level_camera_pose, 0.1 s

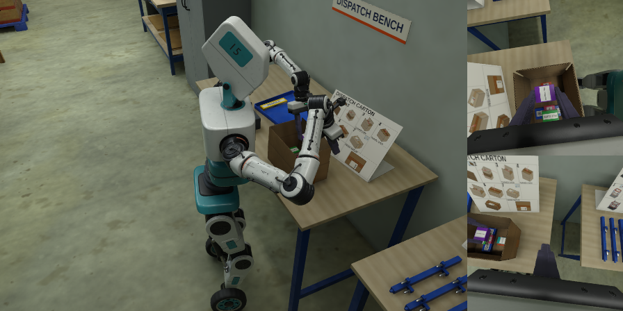R 361 873 1071, 39 91 16, 38 0 -92, 0. L 294 976 1309, 14 94 -31, -92 0 -39, 49. Base. Camera 2074, -2 64 77, 100 3 0
R590718518539591516538500408000 L574744577514594469408500461049 B500500500

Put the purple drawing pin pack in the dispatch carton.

R590718518539591516538500408001 L573759578513594469408500461039
